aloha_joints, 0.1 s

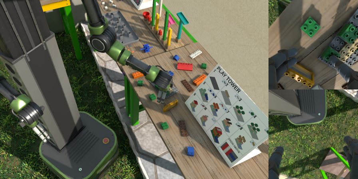R joints 1 -45 112 -1 -107 -1, 73 -222 846, 0 0 -100, 100 0 0, 126, tips 0 -75 146, 12 74 147, -12 74 147. L joints 11 6 68 -42 -79 -76, 449 367 804, -1 3 -100, -23 97 3, 70, tips 0 44 147, 12 -42 146, -12 -43 146. Torso joints 787. Base. Camera 823 -417 1942, -37 50 -79, 80 60 0
[0.184, 0.100, 1.179, -0.738, -1.387, -1.335, 0.55, 0.000, 0.044, 0.147, 0.012, -0.042, 0.146, -0.012, -0.043, 0.146, 0.024, -0.782, 1.953, -0.015, -1.869, -0.024, 1.00, 0.000, -0.075, 0.146, 0.012, 0.074, 0.147, -0.012, 0.074, 0.147, 0.787, 0.000, 0.000, 0.000]

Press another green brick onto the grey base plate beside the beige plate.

[0.199, 0.072, 1.286, -0.706, -1.431, -1.399, 0.55, 0.000, 0.043, 0.147, 0.012, -0.042, 0.146, -0.012, -0.043, 0.146, 0.030, -0.783, 1.952, -0.019, -1.869, -0.030, 1.00, 0.000, -0.075, 0.146, 0.012, 0.074, 0.147, -0.012, 0.074, 0.147, 0.788, 0.000, 0.000, 0.000]
